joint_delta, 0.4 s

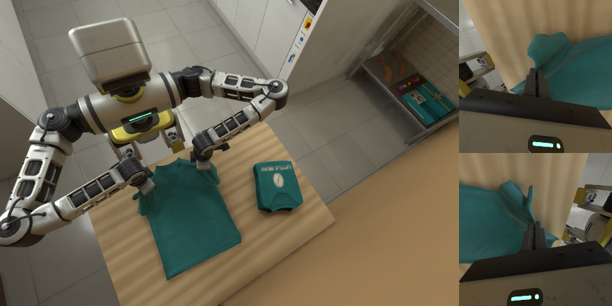R joints 90 34 -89 134 -86 90 -8, 266 -86 912, -7 1 -100, -95 -31 6, 3. L joints 111 45 -111 136 -82 76 154, 286 141 912, -4 0 -100, 92 -40 -3, 3. Torso joints 363. Base. Camera 573 -14 1768, -30 30 -91, 48 87 12

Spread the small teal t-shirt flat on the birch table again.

R527529522498524520522502 L528518517484534528515501 B500500500
